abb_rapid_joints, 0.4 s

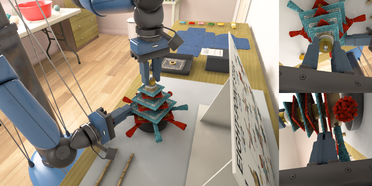R joints 16 9 37 99 -81 135, 467 -99 79, 47 88 0, 0 0 -100, 3. L joints -31 30 71 0 -101 168, 536 -57 183, 0 0 -100, -68 -73 0, 27. Torso joints 816. Base. Camera 664 -502 473, -28 75 -59, 95 31 -6
T_ROB_R: MoveAbsJ [15.7,8.7,37.0,98.8,-81.3,134.9], vmax, fine, tool0;
T_ROB_R: g_MoveTo 2.8;
T_ROB_L: MoveAbsJ [-30.9,29.6,71.3,-0.1,-100.8,167.9], vmax, fine, tool0;
T_ROB_L: g_MoveTo 26.8;
Set_torso [815.9];
Set_base [0.0,0.0,0.0];

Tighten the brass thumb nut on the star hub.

T_ROB_R: MoveAbsJ [15.7,8.6,37.1,98.8,-81.3,134.9], vmax, fine, tool0;
T_ROB_R: g_MoveTo 0.0;
T_ROB_L: MoveAbsJ [-30.8,29.4,71.4,0.0,-100.6,142.1], vmax, fine, tool0;
T_ROB_L: g_MoveTo 0.0;
Set_base [-0.1,0.0,0.0];
